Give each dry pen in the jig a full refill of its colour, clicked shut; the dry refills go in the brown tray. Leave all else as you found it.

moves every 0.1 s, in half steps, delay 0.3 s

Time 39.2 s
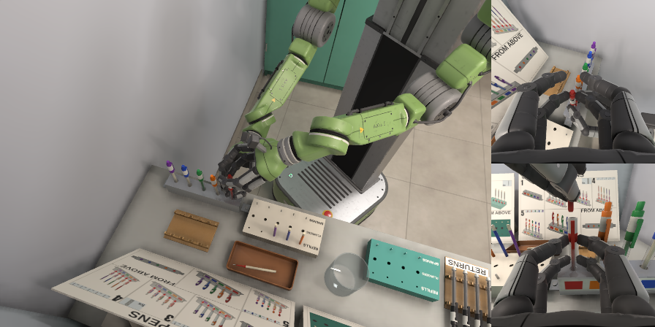C560 R485690340468501405405500532007t519489646i518512647m482511646r482489646e545649452 L484666339417555498498501600019t518517646i518482647m482488647r482510647e604644376

L502516501
L502516501
L502512501
hold
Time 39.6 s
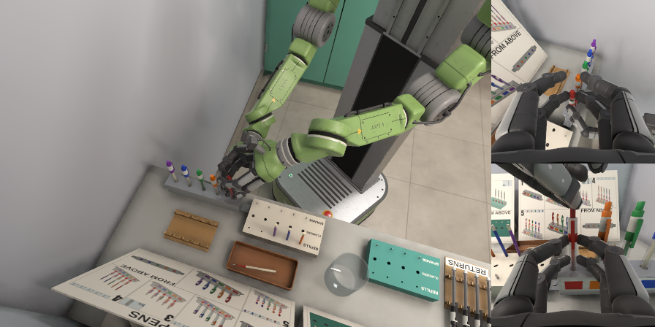C560 R485690340468501405405500532007t519489646i518512647m482511646r482489646e545649452 L484668339417556498498501600019t518517646i518482647m482488647r482510647e604644376

hold
hold
Li500501500m500492500r500511500
Lm500490500r500509499
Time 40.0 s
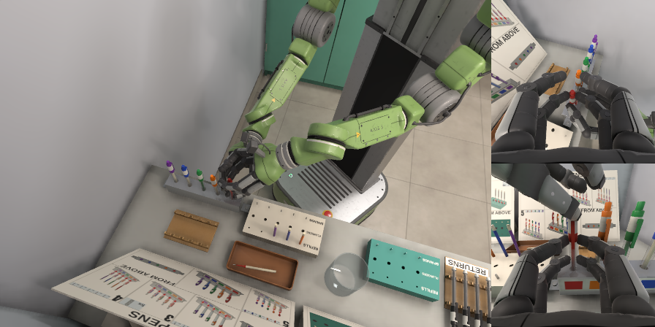C560 R485690340468501405405500532007t519489646i518512647m482511646r482489646e545649452 L484671339417555498498501600019t518517646i518482647m482488647r482510647e604645376

Lm500490499r500508498
Rt499515493i501477489m501479490r501521489 Lm500495500r500505500
Li500500499m500501500r500501501
Lm500503500r500499501
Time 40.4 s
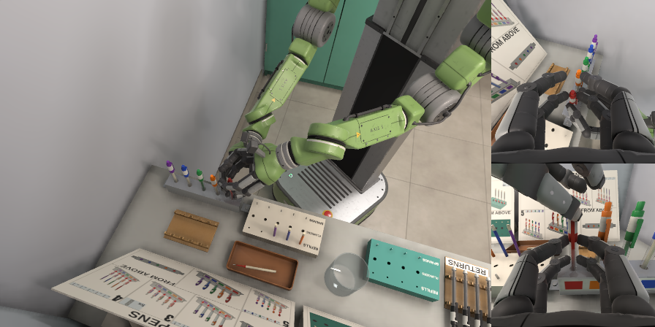C560 R485690340468501405405500532007t519489646i518512647m482511646r482489646e545649452 L484671339417555498498501600019t518517646i518483647m482484647r482516646e604645376

Li500499500m500503500r500498501
Lt500501500i500499500
hold
hold
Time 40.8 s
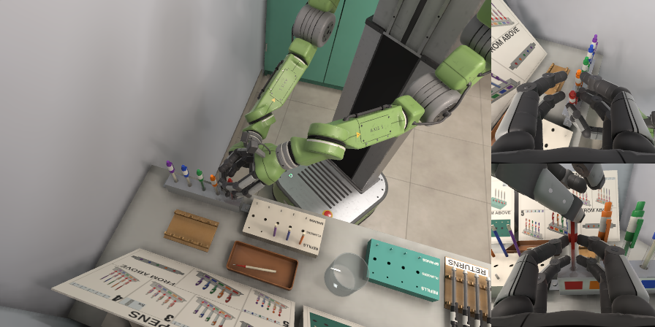C560 R485690340468501405405500532007t518489646i518512647m482511646r482489646e545649452 L484671339417555498498501600018t518517646i518483646m482480646r482520646e604645376

Re495490494 L502490501e500488500
L500480500
L499472494
L501472488
L500478483
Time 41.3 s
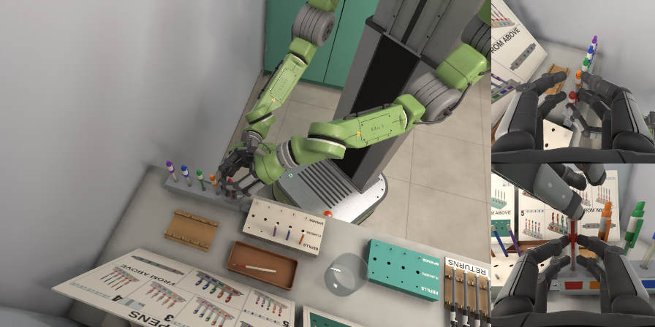C560 R485690340468501405405500532007t518489646i518512647m482511646r482489646e545648451 L484669339417555498498501600020t518518646i518482646m482482646r482518647e604644376

L500494480
L501508486
L502514494
L501516498
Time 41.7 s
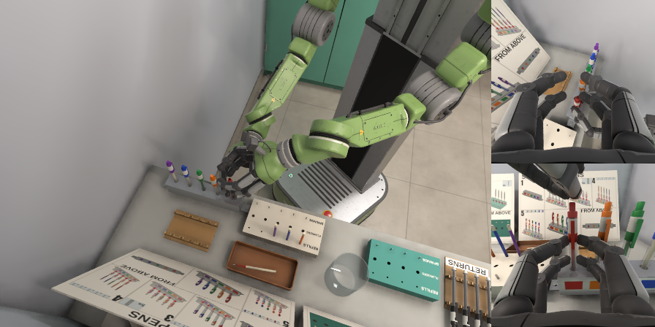C560 R485690340468501405405500532007t518489646i518512647m482511646r482489646e545648451 L484665336417555498498501600020t518518646i518482646m482482646r482518647e603642375

L502520501r500499500
L503524502
L503524502r500500501
L503524500500500497500r500501502
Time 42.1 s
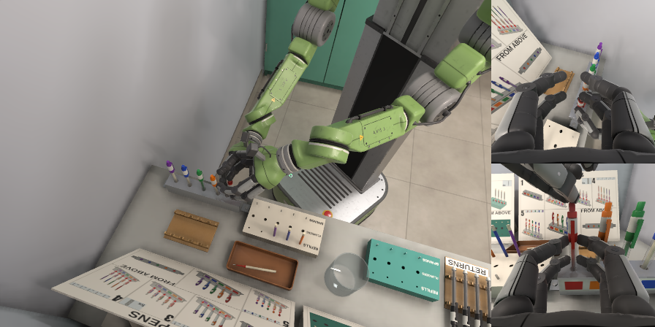C560 R485690339468501405405500532007t518489646i518512647m482511646r482489646e545648451 L484666334416555498498501600020t518518646i518482646m482482646r482518646e602643374

Lr500501503
hold
Lr500501503
Rt501511495i500482492m500484492r500516492 L503522502r500502503
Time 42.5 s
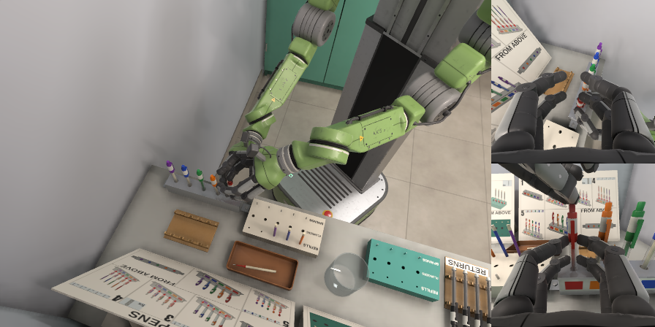C560 R485690339468501405405500532007t518489646i518512647m482511646r482489646e544648451 L484667334416554498498500600020t518518646i518482646m482482646r482517646e602643374

Rt500504499i500494498m500494498r500506498 L503514502r500503502
Rt500499500i500501500m500501500r500499500 L500502503r500505502
Rt499499500i500501500m500501500r500499500 L488488509498500499500r500506500
Rt500498500i500501500m500501500r500499500 L474478518499500502500
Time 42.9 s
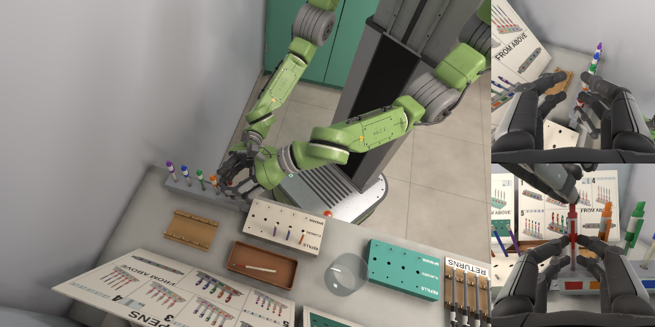C560 R485690339468502405405500532007t518488646i518512647m482511646r482489646e544648451 L484667334416554498498500600020t518518646i518482646m482482646r482517647e602643374

R502500504t500498500i500502500m500502500r500498500 L457480527r500501498
R506498509t500497500i500503500m500503500r500497500 L449490534499500504500r500498499
R509498524t500499500 L462494527r500497499
R510498537t500499500i500503500m500502500 L484498515r500497500
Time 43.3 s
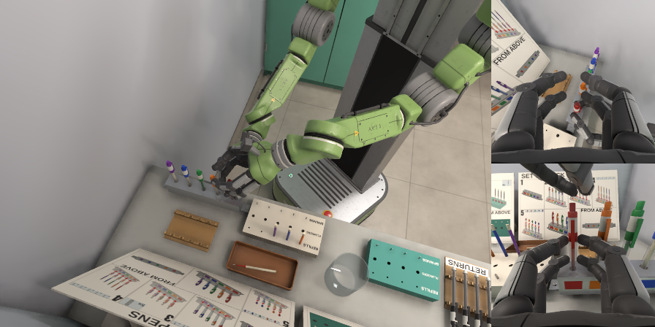C560 R485690340468502405405500532012t518486647i518514647m482513646r482486646e545648451 L480664337416555498498500600020t518518646i518482646m482482646r482522648e600642374

R499496542t500499500i500501499m500502500r500499500
R480496537497500500500r500499500
R459496521 L502498501
R448498503
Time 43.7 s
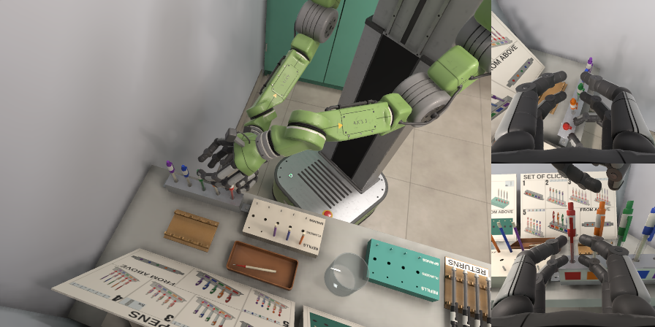C560 R487690345468502405405500532017t518484647i518517647m482516646r482484646e547648455 L473663341416554498498500600020t518518646i518482646m482482646r482519647e596642373

R459498481
R477498468
R492498471
R496498482
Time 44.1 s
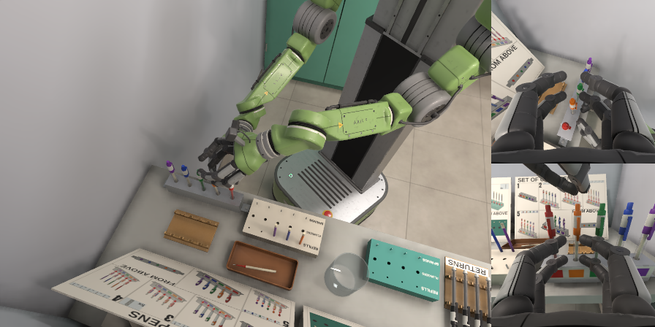C560 R477689349468500405405500532018t518483647i518517646m482517646r482483646e545647453 L473663341416553498498500600020t518518646i518482646m482482646r482518647e596642373

R500498493
hold
hold
R500500500
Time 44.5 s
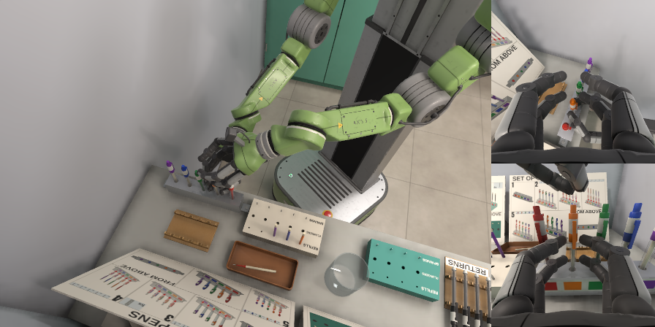C560 R475689343468500405405500532017t518483647i518517646m482517646r482483646e541647449 L473663341416553498498500600020t518518646i518482646m482482646r482518647e596642373

Rt501503500i500498500m500498500r500502500
Rt501505500i500496500m500495500r500504500 L504506501
Rt500505500 L507512500
Rt500505500i500496500m500495500r500504500 L507518500
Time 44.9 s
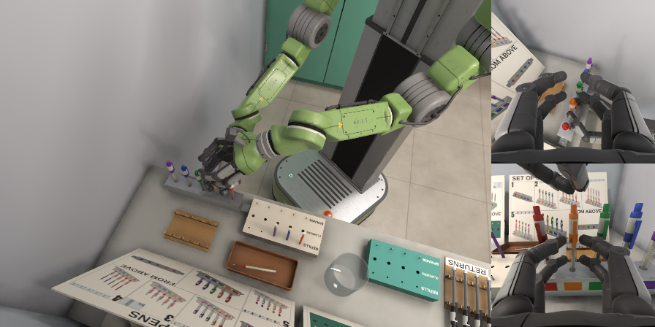C560 R475689343468501405405500532017t518483647i518517646m482517646r482483646e541647449 L473663341416553498498500600020t518518646i518482646m482482646r482518647e596642373

Rt499500500i500501500m500495500r500504500 L506522502
Rt500499500m500495500r500499500 L503524502
Rt500507497i500491497m500492497r500507497 L502524501
Rt500514494i500482493m500484492r500516493 L502518501
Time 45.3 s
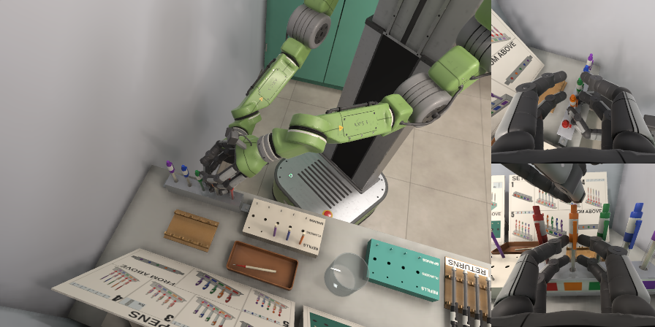C560 R475689343468501405405500532010t518488647i518514647m482513647r482487647e541647449 L474666341416554498498500600020t518518646i518482646m482482646r482518647e597642373

Rt500518492i500477489m500478488r500523489 L502512501
hold
hold
hold
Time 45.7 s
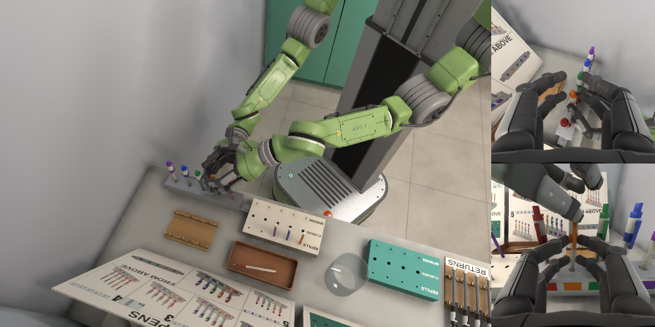C560 R475689343468501405405500532008t518489646i518513646m482510646r482488646e541647449 L474671341416553498498500600020t518518646i518482646m482482646r482518647e597643373

L499500502
L497500500
hold
hold
